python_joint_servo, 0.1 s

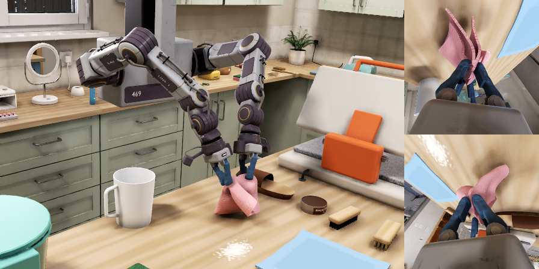R joints 119 2 35 90 24 -5 -84, 490 -53 131, 40 19 -90, -92 11 -38, 4. L joints 112 6 43 84 25 -9 -105, 496 25 131, 33 -32 -89, 92 -12 38, 7. Torso joints 686. Base. Camera 1371 -933 671, -71 63 -31, 65 76 6
right.servo_j([2.073, 0.030, 0.603, 1.577, 0.412, -0.086, -1.466])
right.gripper.move(0.004)
left.servo_j([1.954, 0.111, 0.754, 1.461, 0.438, -0.163, -1.838])
left.gripper.move(0.007)
torso.move(0.686)
base.move(0.000, 0.000, 0.000)

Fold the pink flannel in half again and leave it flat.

right.servo_j([2.064, 0.020, 0.566, 1.646, 0.352, 0.174, -1.527])
right.gripper.move(0.005)
left.servo_j([1.956, 0.126, 0.733, 1.580, 0.399, 0.148, -1.807])
left.gripper.move(0.005)
